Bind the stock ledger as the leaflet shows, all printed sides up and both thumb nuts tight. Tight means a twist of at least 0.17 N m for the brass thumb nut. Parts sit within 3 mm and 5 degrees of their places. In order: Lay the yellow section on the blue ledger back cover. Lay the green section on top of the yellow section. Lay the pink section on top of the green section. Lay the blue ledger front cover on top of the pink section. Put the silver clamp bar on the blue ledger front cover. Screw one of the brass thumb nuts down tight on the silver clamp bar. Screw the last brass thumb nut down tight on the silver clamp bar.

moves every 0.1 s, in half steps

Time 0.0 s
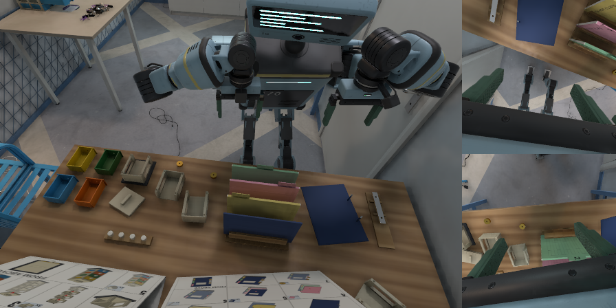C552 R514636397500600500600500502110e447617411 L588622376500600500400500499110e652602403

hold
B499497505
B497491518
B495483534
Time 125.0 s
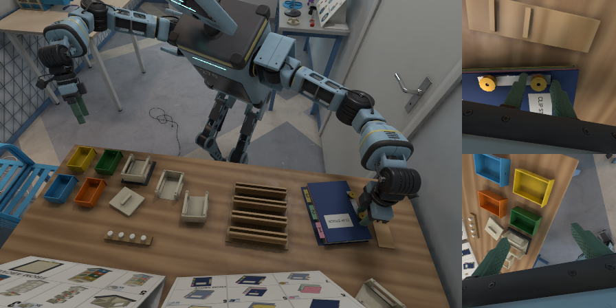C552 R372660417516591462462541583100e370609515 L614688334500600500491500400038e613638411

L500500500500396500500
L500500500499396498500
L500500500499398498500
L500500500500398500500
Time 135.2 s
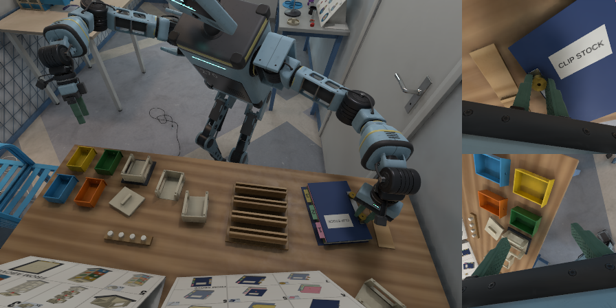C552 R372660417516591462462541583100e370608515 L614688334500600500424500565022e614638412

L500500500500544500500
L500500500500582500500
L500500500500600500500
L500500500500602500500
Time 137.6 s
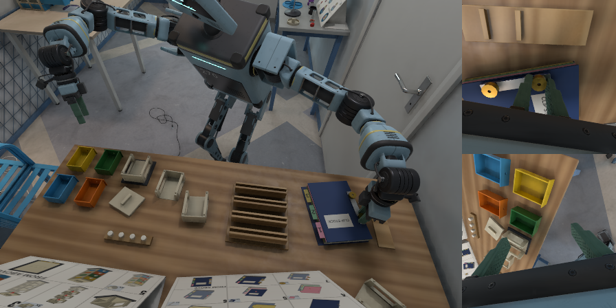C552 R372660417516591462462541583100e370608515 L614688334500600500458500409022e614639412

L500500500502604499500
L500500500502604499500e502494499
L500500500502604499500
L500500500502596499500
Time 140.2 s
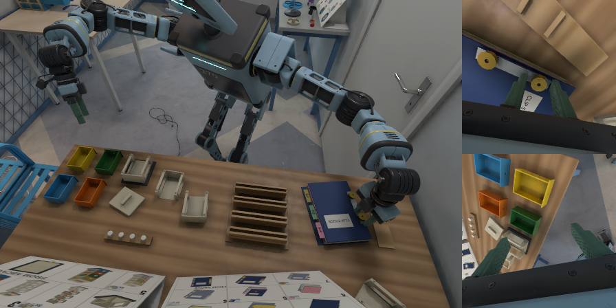C552 R372660417516591462462541583100e370608515 L614688334500600500540500408038e613639411

L500500500498398501500
L500500500500396500500
L500500500500396500500
L500500500500396500500
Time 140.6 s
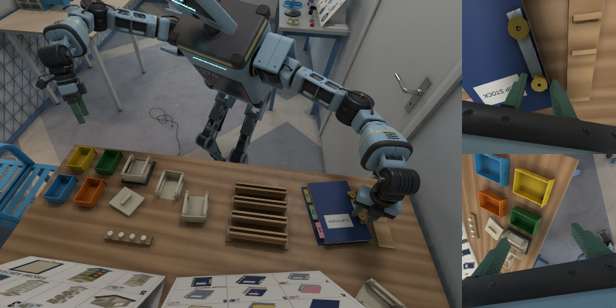C552 R372660417516591462462541583100e370608515 L614688334500600500593500463038e613639411

L500500500500398500500
L500500500500398500500
L500500500500396500500
L500500500500396500500
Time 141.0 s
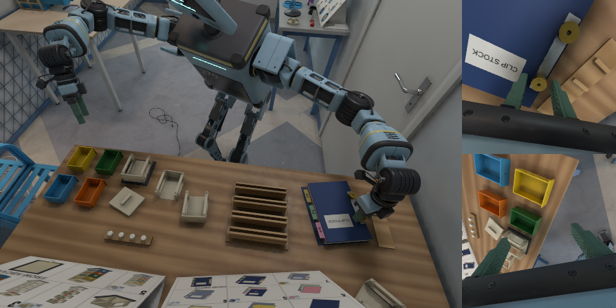C552 R372660417516591462462541583100e370608515 L614688334500600500592500539038e613639411

L500500500499396498500e502494499
L500500500499396498500
L500500500500396500500
L500500500500398500500
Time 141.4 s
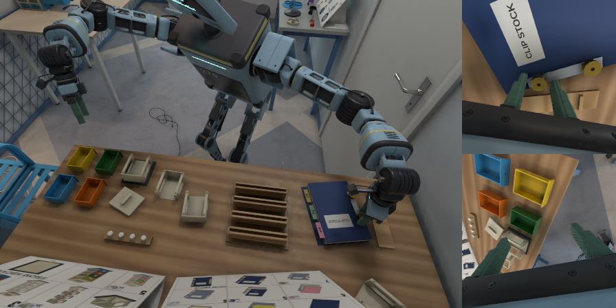C552 R372660417516591462462541583100e370608515 L614688334500600500537500593038e613638411

L500500500500398500500
L500500500500396500500
L500500500500396500500
L500500500500398500500
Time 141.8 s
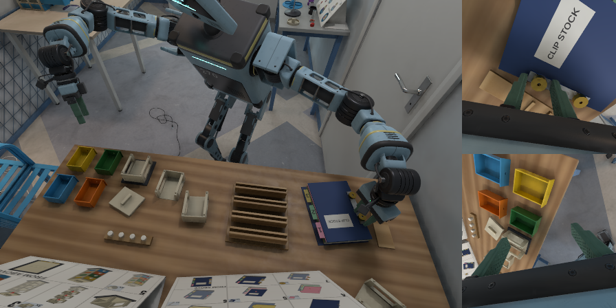C552 R372660417516591462462541583100e370608515 L614688334500600500460500592038e613639411

L500500500500404500500
L500500500500440500500
L500500500500478500500
hold
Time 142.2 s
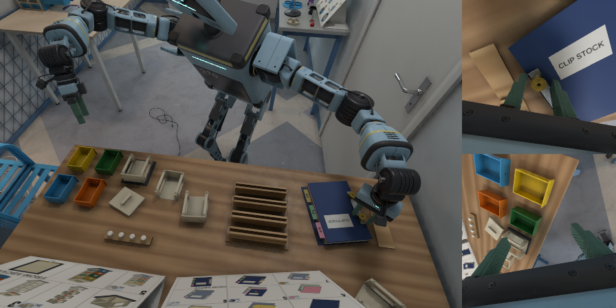C552 R372660417516591462462541583100e370608515 L614688334500600500423500564038e613639411

L500500500500502500462
hold
hold
hold
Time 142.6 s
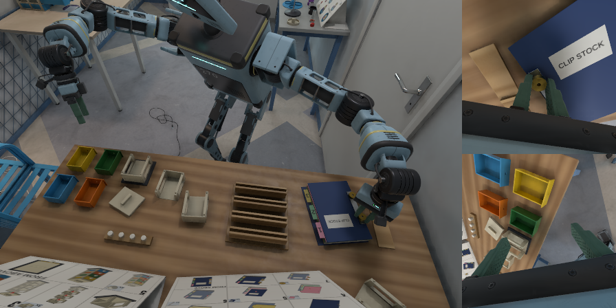C552 R372660417516591462462541583100e370608515 L614688334500600500424500565022e613639411

L500500500500506500500
L500500500500542500500
L500500500500582500500
L500500500500600500500
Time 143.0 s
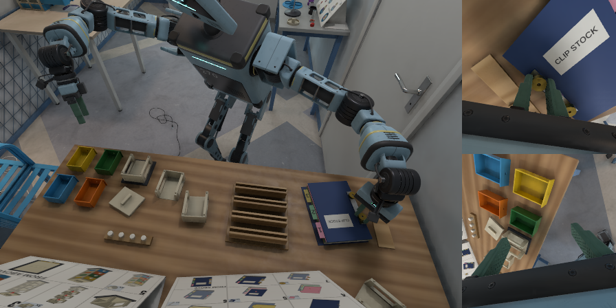C552 R372660417516591462462541583100e370608515 L614688334500600500448500585022e613639411

L500500500500604500500
L500500500500604500500
L500500500500604500500
L500500500500604500500
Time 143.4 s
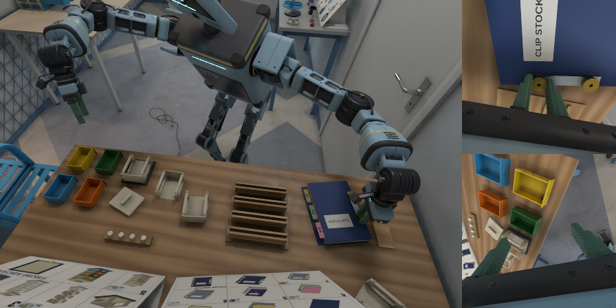C552 R372660417516591462462541583100e370608515 L614688334500600500524500597022e613639411

L500500500500604500500
L500500500500604500500
L500500500502604499500
L500500500502602499500
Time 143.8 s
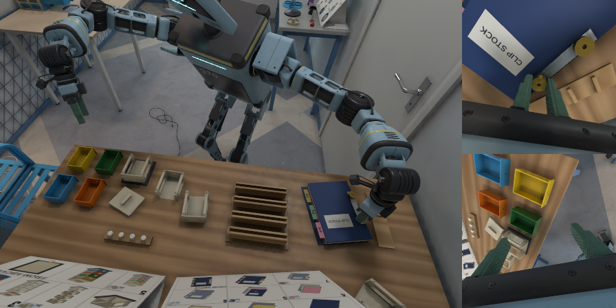C552 R372660417516591462462541583100e370608515 L614688334500600500586500552022e613639411

L500500500500602500500
L500500500500604500500
L500500500500604500500e502494499
L500500500502604499500
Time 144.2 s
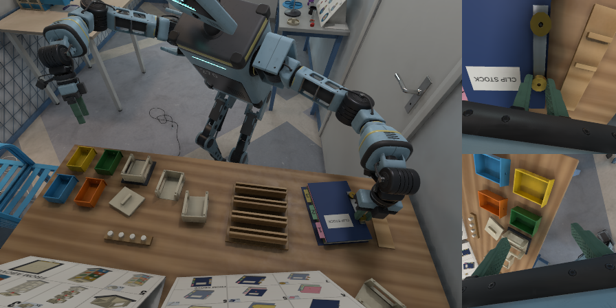C552 R372660417516591462462541583100e370608515 L614688334500600500597500477022e614639412

L500500500502604499500
L500500500500604500500
L500500500500604500500
L500500500500604500500
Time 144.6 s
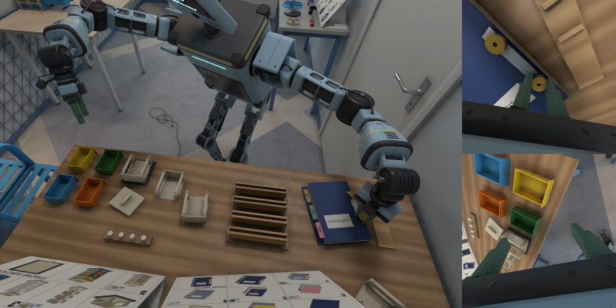C552 R372660417516591462462541583100e370608515 L614688334500600500552500415022e614638412

L500500500500604500500
L500500500502604499500
L500500500502604499500
L500500500502602499500
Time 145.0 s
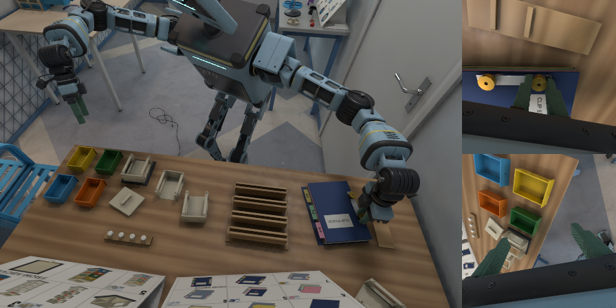C552 R372660417516591462462541583100e370608515 L614688334500600499476500403022e614638412

L500500500503602501500
L500500500503604501500
L500500500500604500500
L500500500500604500500
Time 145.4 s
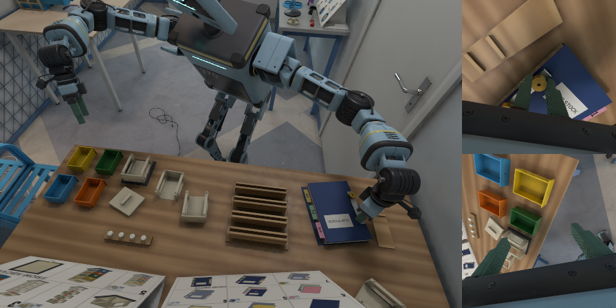C552 R372660417516591462462541583100e370608515 L614688334500600500415500448022e613639412

L500500500500596500500
L500500500500560500500
L500500500500522500500
hold
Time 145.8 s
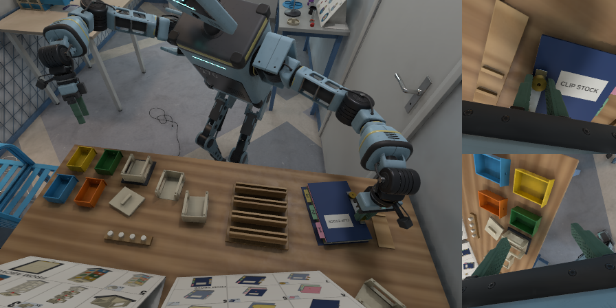C552 R372660417516591462462541583100e370608515 L614688334500600500400500492022e613639412

hold
L500500500500500500516
hold
hold
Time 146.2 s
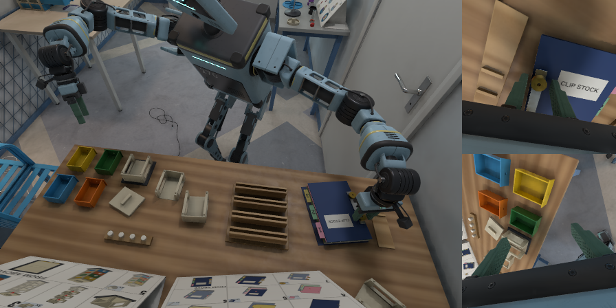C552 R372660417516591462462541583100e370608515 L614688334500600500400500492038e613639412

hold
L500500500500492500500
L500500500500456500500
L500500500500418500500
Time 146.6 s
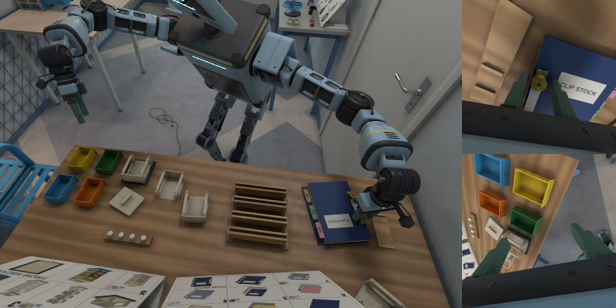C552 R372660417516591462462541583100e370608515 L614688334500600500402500478038e613639412

L500502500500400500500
L500500500500396500500
L500500500500396500500
L500500500500396500500
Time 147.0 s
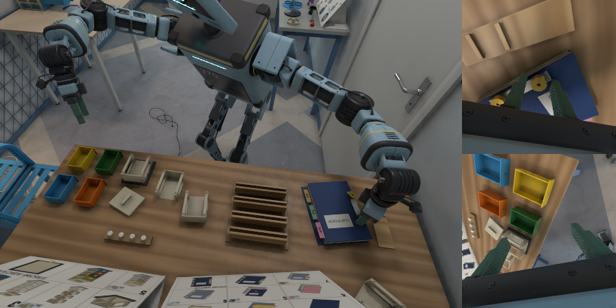C552 R372660417516591462462541583100e370608515 L614689334500600500445500416038e613639411

L500500500500396500500
L500500500500398500500
L500500500499398498500
L500500500499396498500
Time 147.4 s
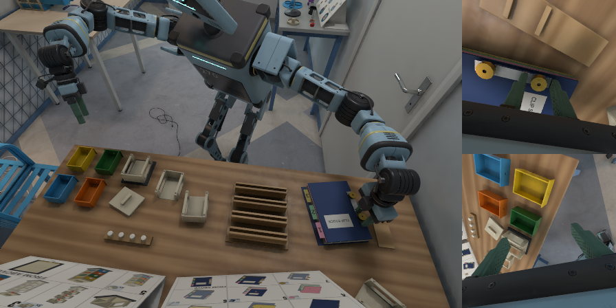C552 R372660417516591462462541583100e370608515 L614689334500600500520500402038e613639411

L501500502500396500500
L500500500500396500500
L500500500498396501500
L500500500498396501500
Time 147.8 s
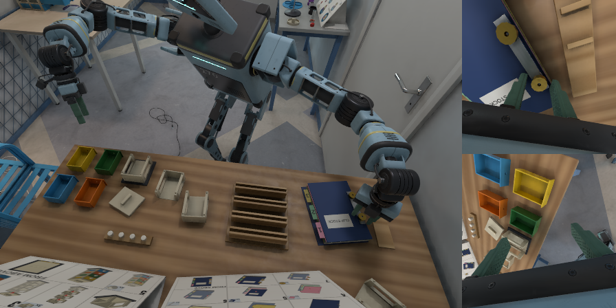C552 R372660417516591462462541583100e370608515 L614689334500600500584500446038e613639411

L500498500500398500500
L500500500500398500500
L500500500500396500500
L500500500500396500500
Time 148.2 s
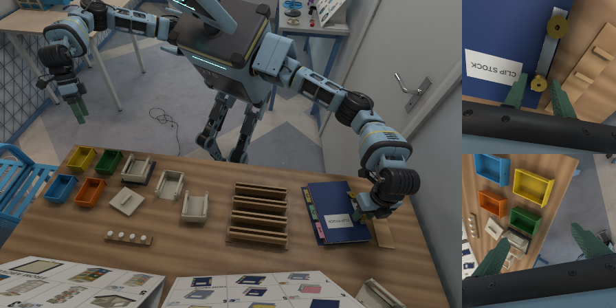C552 R372660417516591462462541583100e370608515 L614689334500600500598500521038e613640411

L500500500500396500500
L500500500499398498500
L500500500499398498500
L500500500500396500500
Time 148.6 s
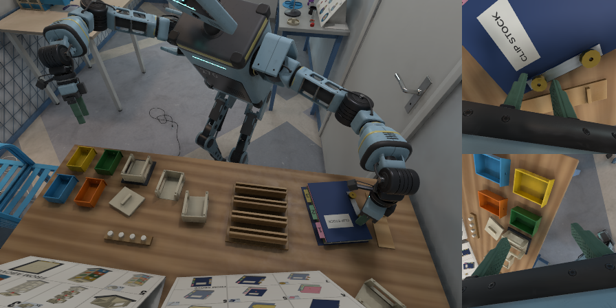C552 R372660417516591462462541583100e370608515 L614689334500600500555500584038e613640412

L500500500500396500500
L500500500500404500500
L500500500500440500500
hold
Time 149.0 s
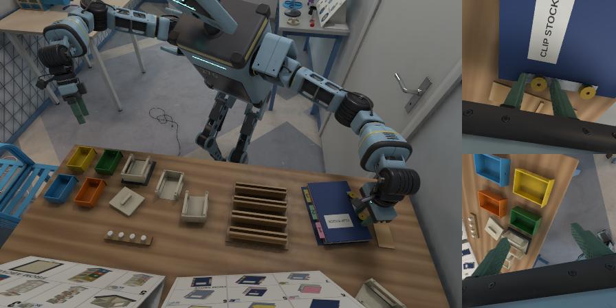C552 R372660417516591462462541583100e370608515 L614689334500600500493500600038e613640411

hold
L500500500500500500462
hold
hold
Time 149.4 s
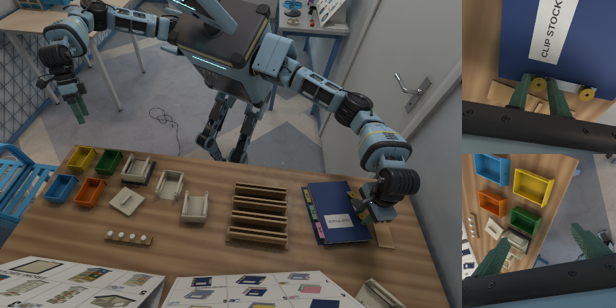C552 R372660417516591462462541583100e370608515 L614689334500600500492500600023e613640411

hold
L500500500500508500500
L500500500500546500500
L500500500500584500500e503492501
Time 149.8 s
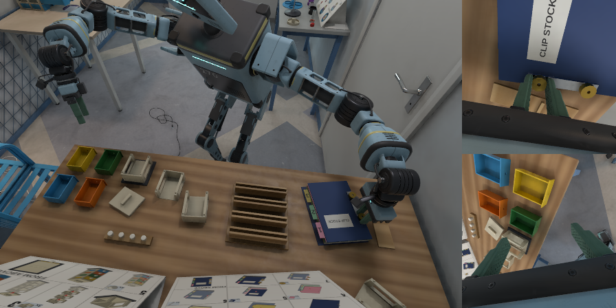C552 R372660417516591462462541583100e370608515 L614689334500600500506500600022e613640411

L500500500500602500500
L500500500500606500500
L500500500500606500500
L500500500502606499500
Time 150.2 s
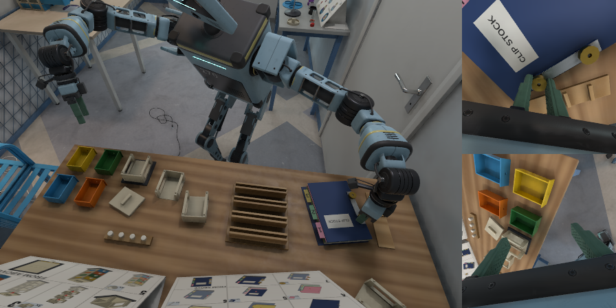C552 R372660417516591462462541583100e370608515 L614689334500600500575500566022e613639412

L500502500502606499500
L500502500500606500500
L500502500502606499500
L500502500502606499500
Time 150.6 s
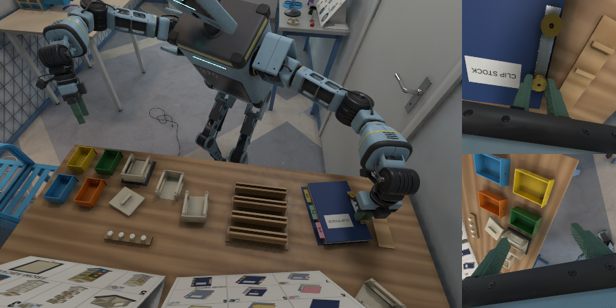C552 R372660417516591462462541583100e370608515 L614689334500600500600500492022e613639411

L500502500500606500500
L500502500500606500500
L500502500502606499500
L500502500502606499500
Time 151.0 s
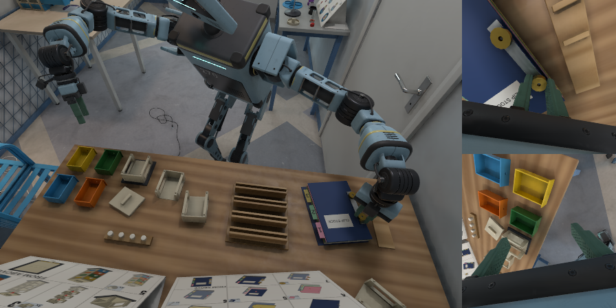C552 R372660417516591462462541583100e370608515 L614689334500600500563500422022e613639412

L500502500501606502500
L500502500501606502500
L500502500502606499500
L500502500502606499500
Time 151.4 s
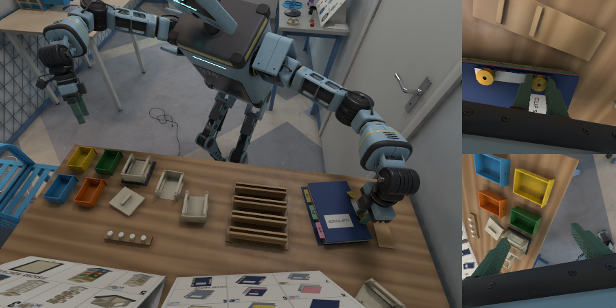C552 R372660417516591462462541583100e370608515 L614689334500600500488500401022e613639412

L500502500502606499500
L500502500502600499500
L500502500502562499500
L500502500500522500500
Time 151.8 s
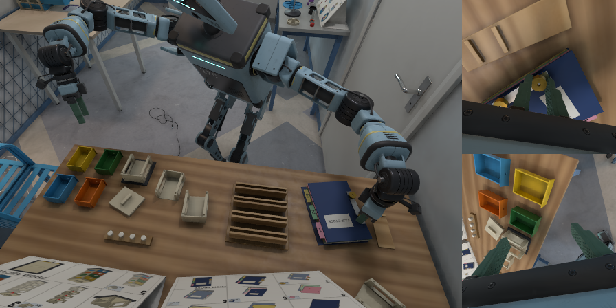C552 R372660417516591462462541583100e370608515 L614689334500600500430500428022e613640411

L500502500500506500500
hold
hold
hold
L500500500500502500518
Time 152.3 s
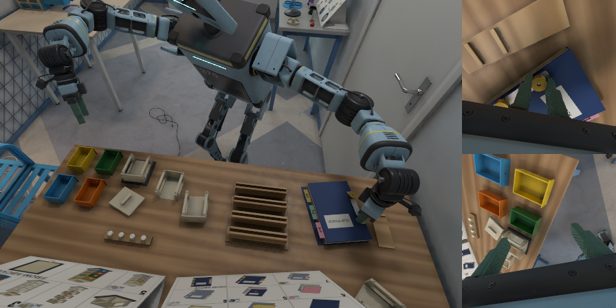C552 R372660417516591462462541583100e370608515 L614689334500600500429500430022e613639412

hold
hold
hold
L500496500500500500505
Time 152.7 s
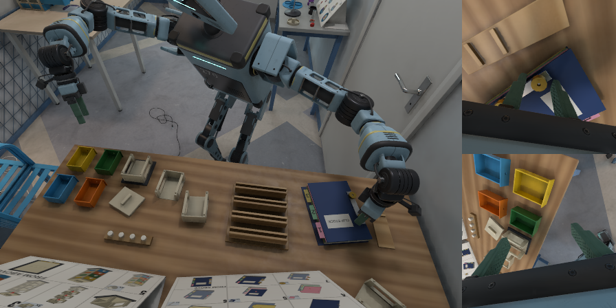C552 R372660417516591462462541583100e370608515 L614689334500600500429500430045e613639412

L500480500
L500462500
L500446500
L497434503
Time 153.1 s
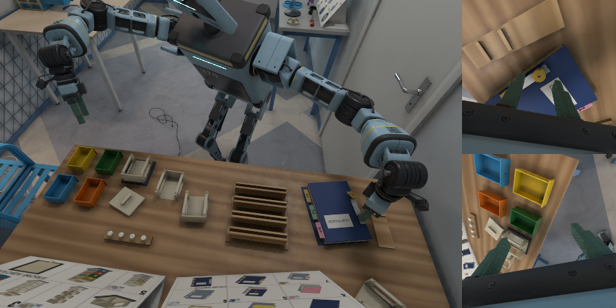C552 R372660417516591462462541583100e370608515 L614679334500600500429500430045e613639411

L489424517
L478416533
L468420549
L459430560
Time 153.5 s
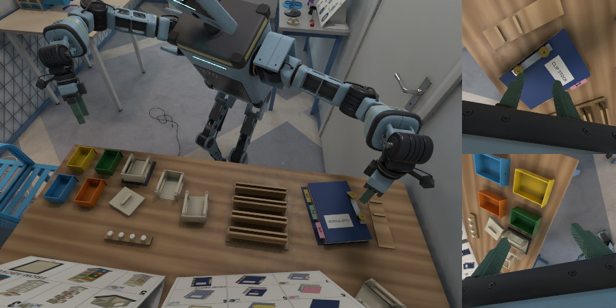C552 R372660417516591462462541583100e370608515 L609662343501600499429500430045e616634414

L457446566
L458462563e530470543
L474482541
L490496514
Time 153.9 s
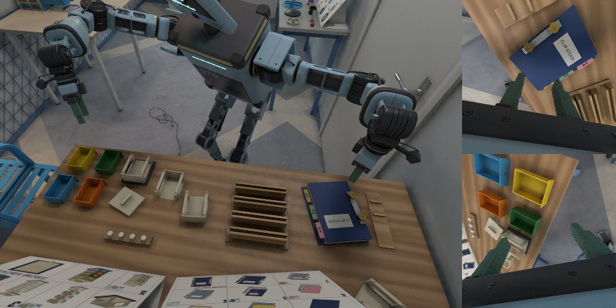C552 R372660417516591462462541583100e370608515 L602655353501600499429500430045e622628423

hold
hold
hold
hold
